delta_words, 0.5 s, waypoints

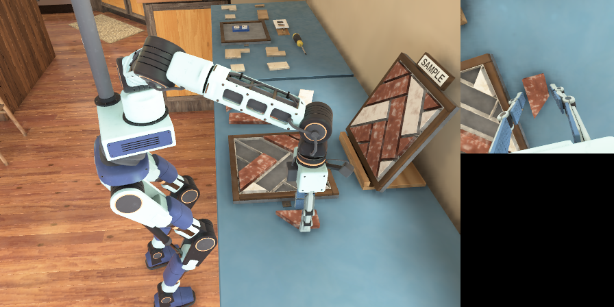R 164 717 628, 0 100 1, 2 1 -100, 64. Base. Camera 1609, -2 63 77, 100 3 0

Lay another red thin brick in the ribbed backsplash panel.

R close 24 B500500500
